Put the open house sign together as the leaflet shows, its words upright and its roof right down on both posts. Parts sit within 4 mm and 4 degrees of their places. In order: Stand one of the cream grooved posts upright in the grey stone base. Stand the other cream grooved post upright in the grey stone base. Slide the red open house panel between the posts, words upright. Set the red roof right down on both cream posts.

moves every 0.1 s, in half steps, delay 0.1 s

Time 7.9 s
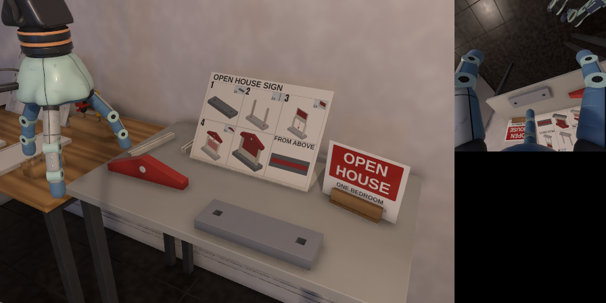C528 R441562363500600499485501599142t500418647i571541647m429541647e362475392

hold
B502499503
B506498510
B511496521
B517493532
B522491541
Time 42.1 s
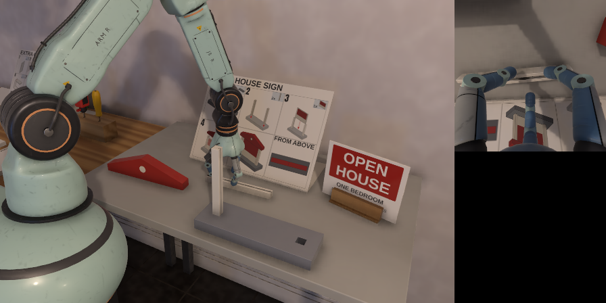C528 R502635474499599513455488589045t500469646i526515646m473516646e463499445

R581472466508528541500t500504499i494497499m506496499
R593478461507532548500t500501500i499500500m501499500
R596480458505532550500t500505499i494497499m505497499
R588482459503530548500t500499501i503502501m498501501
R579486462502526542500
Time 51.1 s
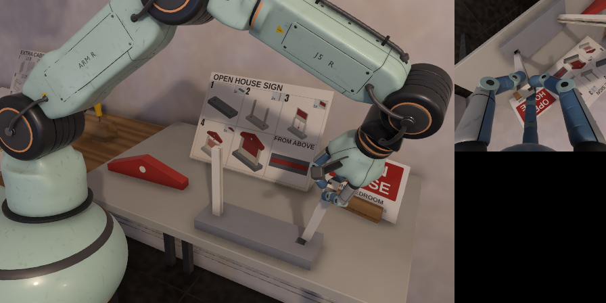C528 R543592388477583551503449586011t500484647i506504642m485510647e483509387

R498508498507496505500
R498510500t500516492m515481488
R500512502
R500512502
R502512500
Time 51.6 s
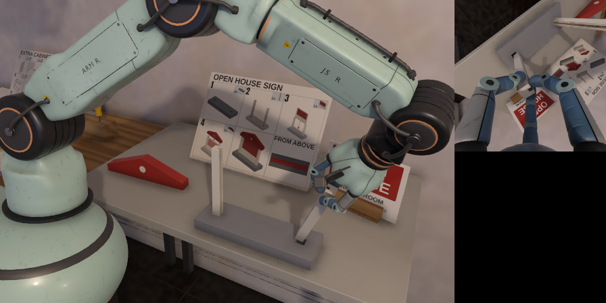C528 R543594388474581553503446584011t500484647i506504642m485510647e485512386

R504510496
R505506491
R503502494498500498500
R500498502494500499500
R496492517486500497500
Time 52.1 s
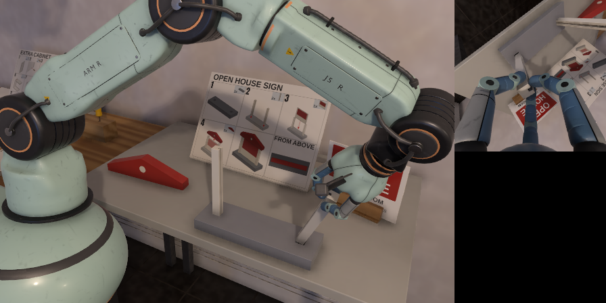C528 R543596387474581552502447584011t500484647i505504642m486510647e485512386

R493490527479500494500
R490488537475500494500
R488488541473500495500
R487490548471500493500
R487494548471500493500
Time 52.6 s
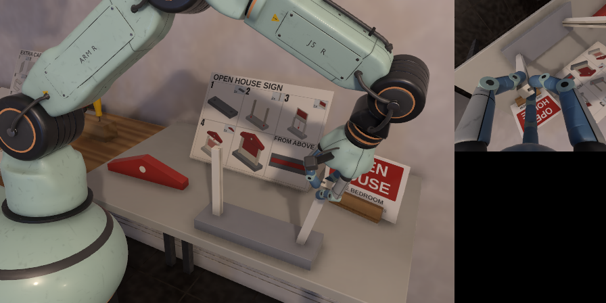C528 R541594396478591534501465594011t500484647i505504642m486510647e478501399

R487498550473498495500
R489502549475498494500t499516492
R490508541479500496500t499516492
R491512529486500497500t499516493i499499500m515481488
R495508515t499516493
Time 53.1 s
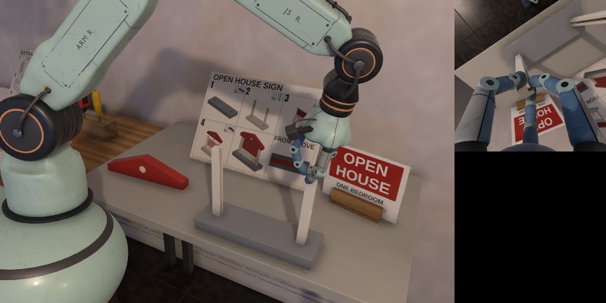C528 R538594407483598513499487599011t500484647i506504642m486510647e472495410

Rt499516492m516481488
R500500500t499515492i499499499m514482489
Rt499514493i500499500
R500502500t499514493i501500500m513483490
R500510500t499514493
R500516500t499511495m511487493
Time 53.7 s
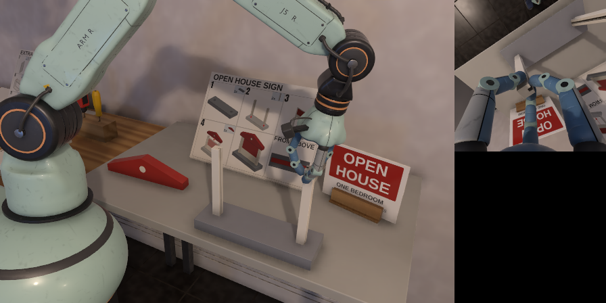C528 R538596408483598511499488599012t500484647i506504643m486510647e472495410

R500514500t500504499m504495498
Rt500499500m499500500
Rt500496500i502501500m497501500
Rt500495500i504503500m495501500
Rt500483499i517510502m485506499
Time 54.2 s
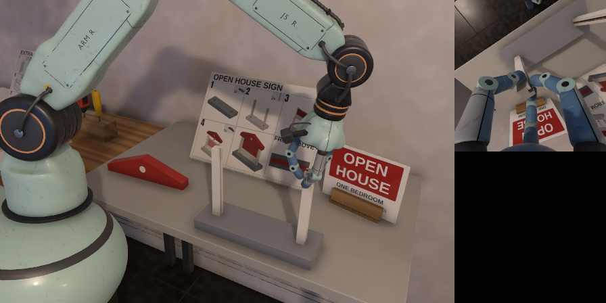C528 R538598408483598511499488599017t500480647i508505643m483512647e473496410

Rt500485499i518510503
Rt500491499i516509503m491504499
R500500500
hold
R500496500
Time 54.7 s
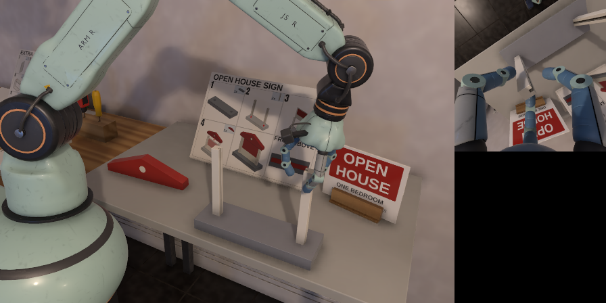C528 R538598408483598511499488599049t500467646i527515646m472517646e473496410

R500488500i501501500
R500476500
R500462500
R500452504
R501444512
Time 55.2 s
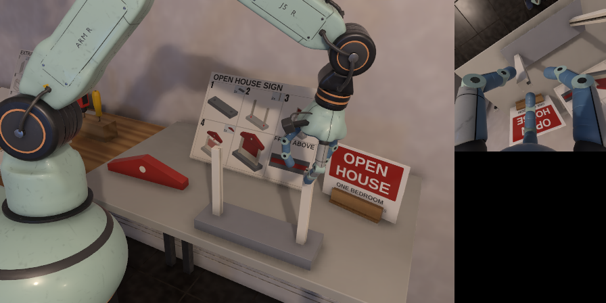C528 R538590409483598511499488599049t500467646i528516646m472517646e470493410

R505450530500496498500
R507462550498494496500
R509482569497494494500
R508502584497494494500
R511518591497492494500
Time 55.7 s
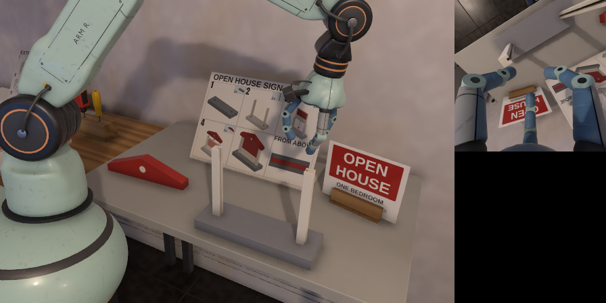C528 R540582424487599509494491599049t500467646i528516646m472517646e467492417

R511526593499492494500
R511528585499494494500
R509522573499494494500
R506516556500496496500
R504510538500498498500
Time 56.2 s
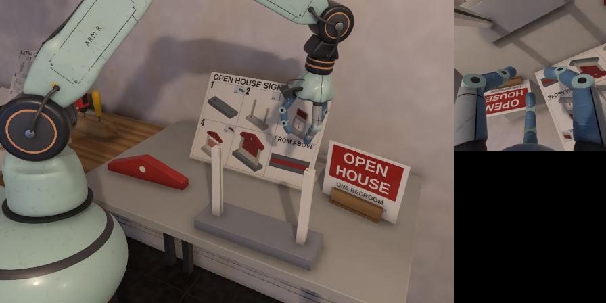C528 R543588445491599506487493599049t500467646i528516646m472517646e469496426

R502504520
hold
hold
hold
hold
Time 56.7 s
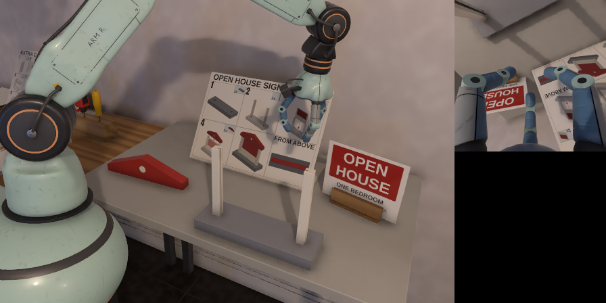C528 R544589447491599506487493599049t500467646i528516646m472517646e470496427

hold
B499497500
B497491500
B495486501
R504502496 B494481501
B493476501
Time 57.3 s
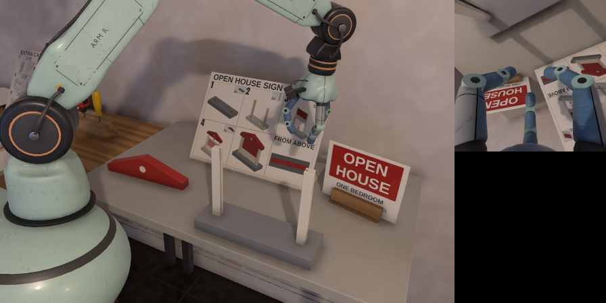C528 R547589443491599506487493599049t500467646i528516646m472517646e473496422

B492472501
B491470502
B491467502
B490465502
B489464502
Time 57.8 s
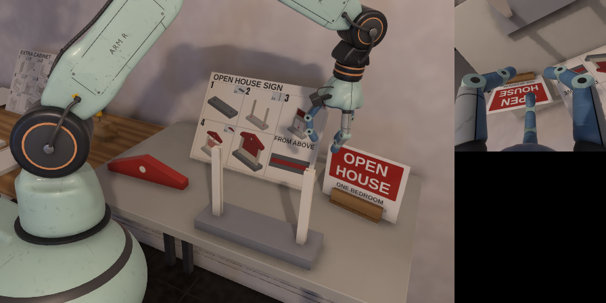C528 R559589431491599506486493599049t500467646i528516646m472517646e486496410

B489464502
B490465502
B490466501
B490468501
B491471502
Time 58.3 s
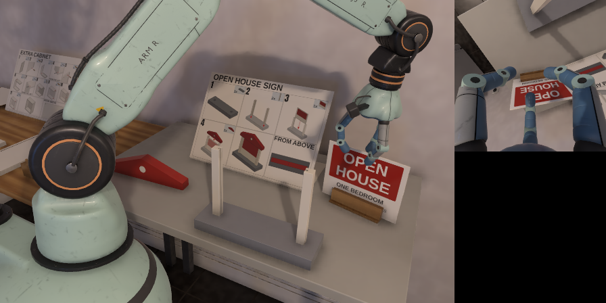C528 R573589417491599506486493599049t500467646i528516646m472517646e499496396

B493474502
B494478501
B495483500
B496489501
B498494501
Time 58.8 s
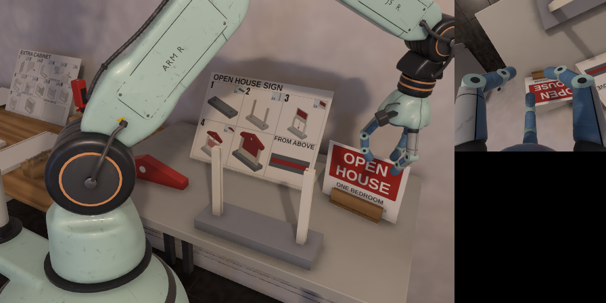C528 R581589410491599506485493599049t500467646i528516646m472517646e507496388

hold
hold
hold
hold
hold
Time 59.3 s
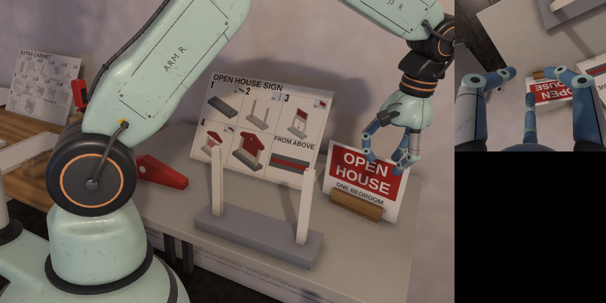C528 R581589410491599506485493599049t500467646i528516646m472517646e507496388

R501502514t500504500i497498500m504497500
R503504530500498498500
R508508556498494496500t500504500i497498500
R512512577495492494500t500504500i497498500m504498500
R514514599495490492500t500504500i497498500
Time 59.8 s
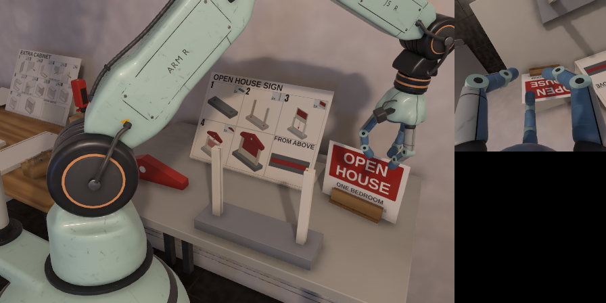C528 R583590421493600504481495598040t500472646i524514646m476514646e509500393

R513516609497490492500t500504499i495497498m506497498
R512516603497490492500t500502500i498499500m502499500
R513514589497492492500t500505498i493496497m508495497
R508508563497494494500t500498501i502501501m499501501
R504506540t500505499i494496498m506496498
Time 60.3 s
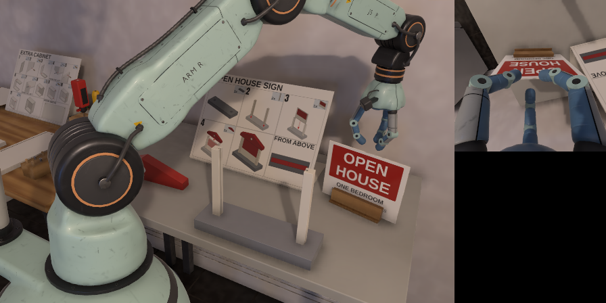C528 R586594446499600499473500596027t500477645i519511645m482510645e513511406

R504502518t500498502i503502502m496502502
Rt500499501
R500500500
Ri502501501
hold
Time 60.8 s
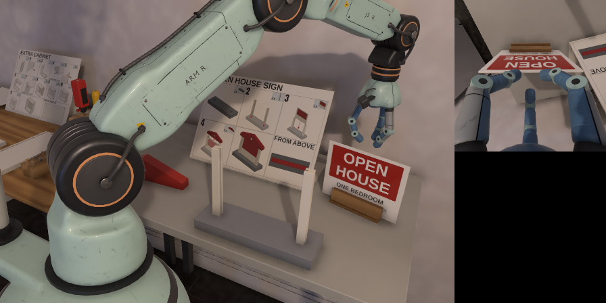C528 R587594448499600500473500596033t500476647i521513647m479512647e513513407

R500508500
R500518500
R498532500
R498544500
R500546500
R500540498
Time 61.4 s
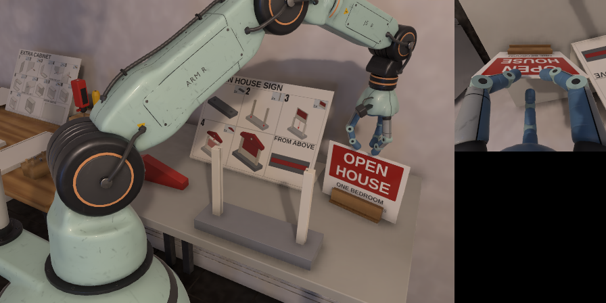C528 R586602448499600500473500596034t500475647i522513647m479512647e515515408

R500526500
R500516500t500505500i496497500m505497500
R500508500
R500504500t500505500i495497500
R500502500t500505500i495497500m505497500
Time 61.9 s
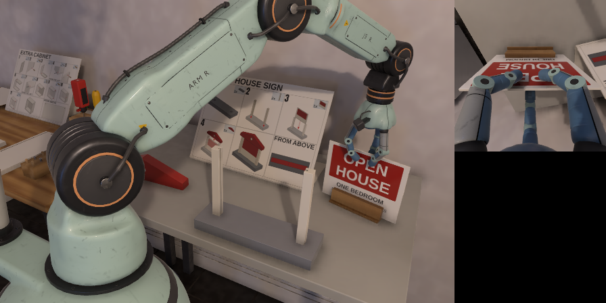C528 R587608448499600500473500596026t500480647i519510647m482510647e515516408

R500504500t500505500i495498500m505497500
Rt500505500i495497500m505497500
R500502498t500505500i495497500m505497500
R500502498t500505500i495497500m505497500
R500502500t500505500i495497500m505497500
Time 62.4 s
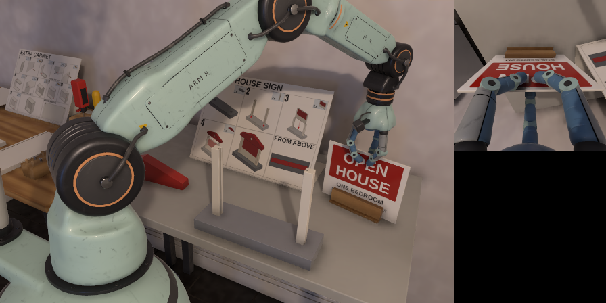C528 R587608448499600500473500596011t500487647i512507647m489506647e515517408

Rt500505500i495497500m501499500
R500502500t500500499i494497499m501500499
R500504500t500502499i497499499m504498498
R500504500t500507496i492496494m513493493
Rt500513493i485493490m520489488
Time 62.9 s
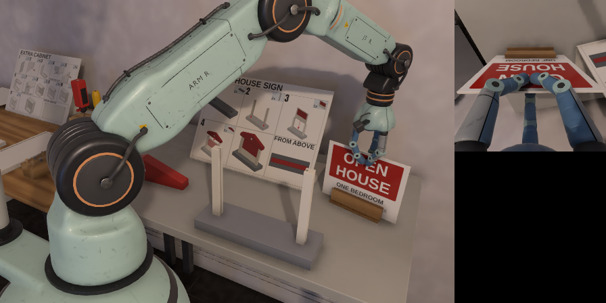C528 R587609448499600500473500596004t500490647i508503647m490506647e516517409

R500502500t500517491i480490486m523486484
Rt500515491i481492487
Rt500515492i482492488
Rm521486485
R500492500
R500482500
R500466500
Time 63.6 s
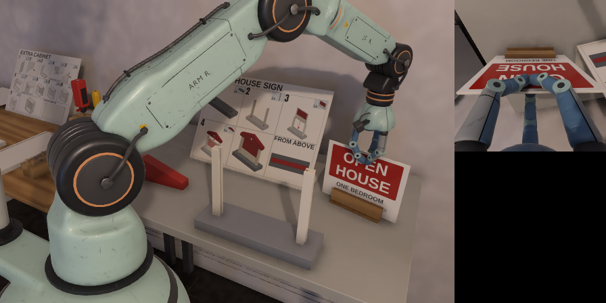C528 R587607448500600500473500596000t500492646i506502646m491505647e515516408

R498454498
R489444495500498500500i482493488
R479440492500496500500
R469440487500494500500
R458442484500492500500
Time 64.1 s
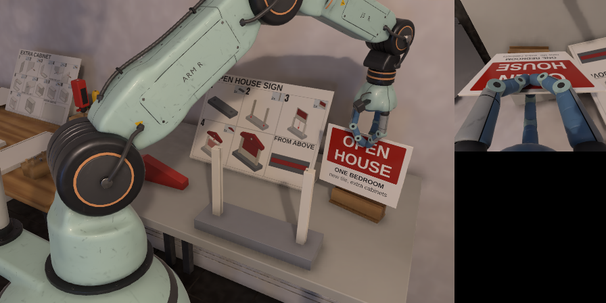C528 R582593446500600500470500596000t500493646i506502645m491506647e509507405

R452446481500492500500
R448448479500490500500t499514492i482494489m521485485
R448450479500490502500
R446452479500492502500
R443454478500492500500
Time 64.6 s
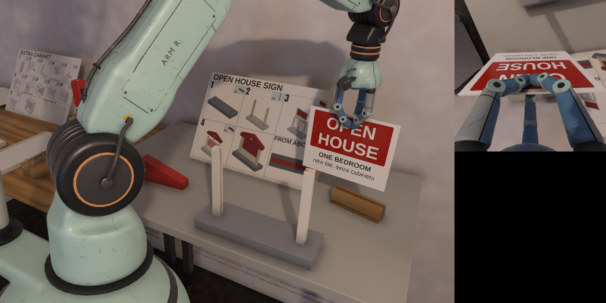C528 R568579441500600501463499593000t500493646i506502646m491505647e496492399

R441454476500490500500
R441456476500492502500t499514492i481495489m521484484
R441458476500492502500
R439460476500492502500
R439462476500492502500
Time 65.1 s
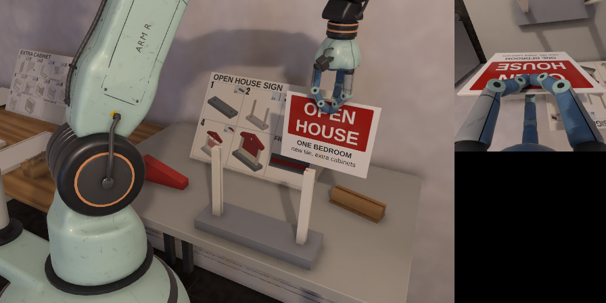C528 R552567434500600502455499589000t500493646i506502646m491505647e480481391

R437462476500492500500
R437464474500494500500
R437468474500496502500
R435470472498496502500
R433474475498496502500
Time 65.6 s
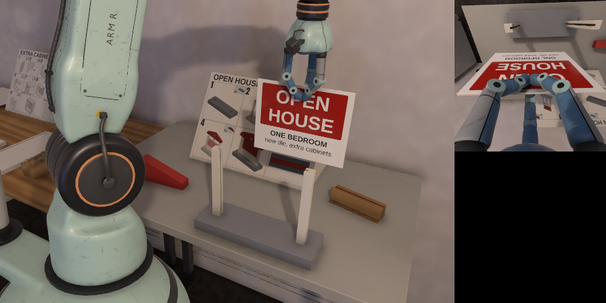C528 R534558428500600502451498587000t500493646i506502646m491505647e463474381

R437478476500496500500t499514492i482496489m522484483
R447482477
R454486481500498502500t499514492
R462490486t499513492i482497489
R471494489t499513492
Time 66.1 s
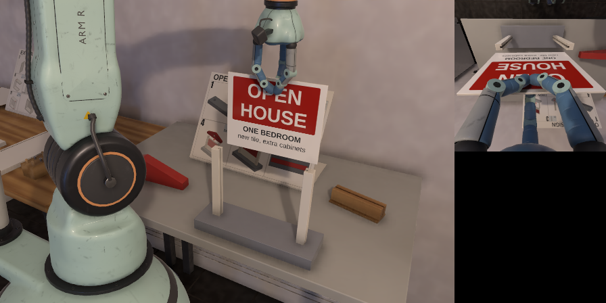C528 R520554422500600503448498586000t500493646i506502646m491505647e450472372

R481498492t499513492
R487500493t499513492i482497490
Rt499513493
R498500500t499513493m522483483
Rt499513493
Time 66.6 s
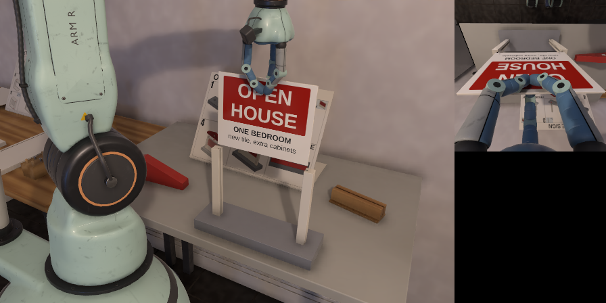C528 R517554421500600502448498586000t500493646i506503646m491505647e448472370

Rt499513492
Rt500514492i482490487m522487485
hold
hold
R500500500
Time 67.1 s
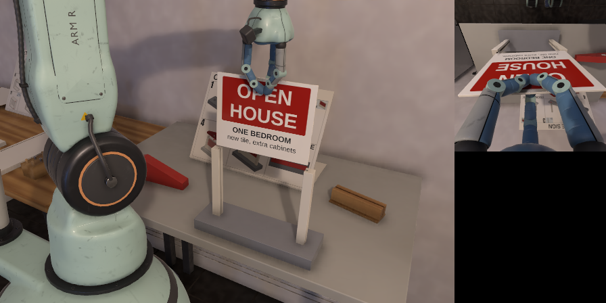C528 R517554421500600502448498586000t500493646i506502646m491506647e448472370

R500502498500500498500
R500506496502500498500
R498506496504500498500
R500508498504500498500
R500508498
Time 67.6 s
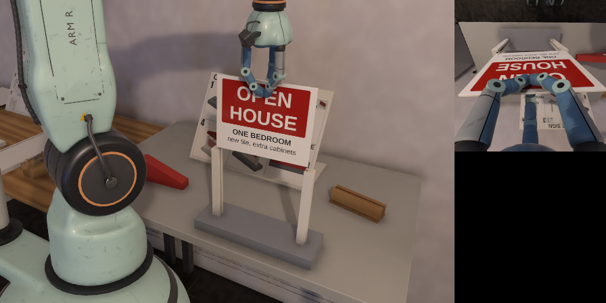C528 R517555420502600504448497586000t500493646i506502646m491506647e447472369

R500510498502500498500
R500510500
R500514500
R500518500
R500522500
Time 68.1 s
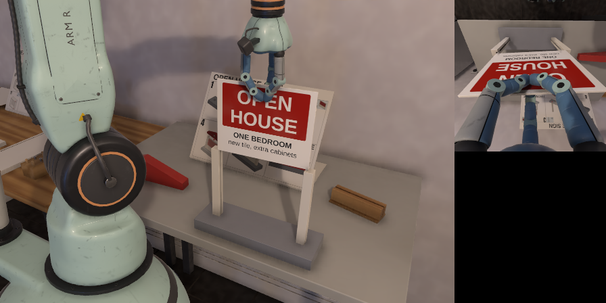C528 R517557420503600505448497586000t500493646i506502645m491505647e446472369

R500524500
hold
hold
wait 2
R500506500
R500502500500504502500
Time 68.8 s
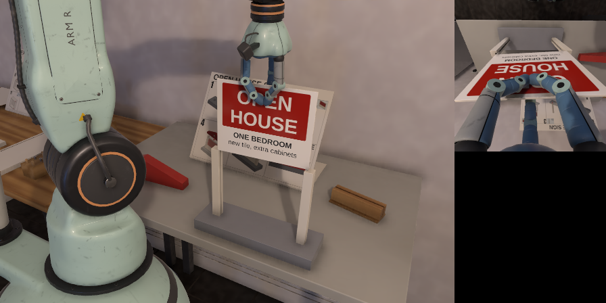C528 R517559420503600505448497586000t500493646i506501645m491505647e446472369

R500498500500506500500
R500494502
R498490502500504500500
R500490500500504500500
R500494500500504500500
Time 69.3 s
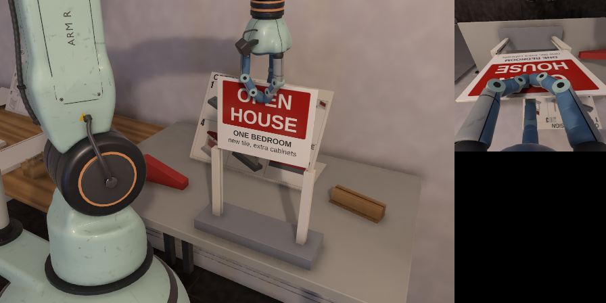C528 R517557420504600505452497588000t500493646i506501645m491506647e446472369

hold
hold
hold
R500502500502502500500
R500504500
R500506500502502498500
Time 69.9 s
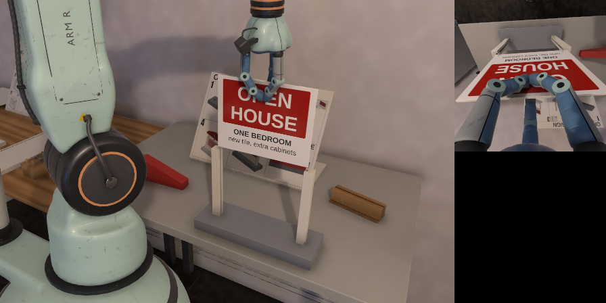C528 R517558420504600506454496589000t500493646i506501645m491505647e446472369

R500508500
R500510500
R500514500
R500516500
R500516500
